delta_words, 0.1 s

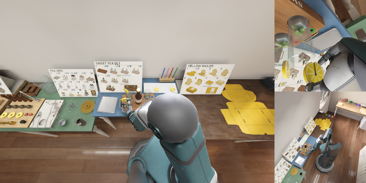R -93 627 311, -24 -3 97, -64 76 -13, 32, tips 15 13 124, 15 76 126, 6 44 72. Base. Head 44 57. Camera 792, 0 84 54, 100 0 0

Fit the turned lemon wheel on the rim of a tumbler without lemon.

R left 1 down 12 tipaway 0 close 4t500503500i500498500m500500500 B500500500
